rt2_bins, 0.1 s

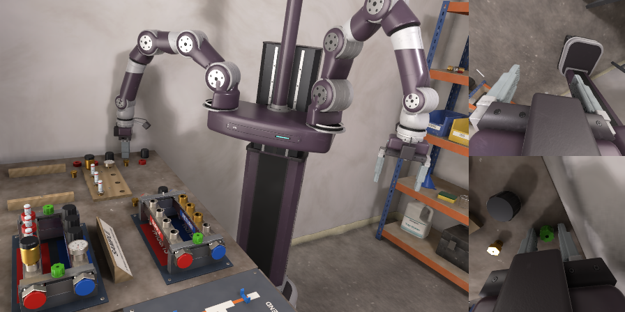R 53 -602 16, 0 0 -100, -85 -53 0, 40. L 241 415 227, 0 0 -100, 0 -100 0, 94. Base. Camera 1235 276 600, -88 -30 -36, -35 93 10

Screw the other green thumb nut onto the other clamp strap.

0 128 128 128 128 128 128 203 128 128 128 128 128 128 0 128 128 128
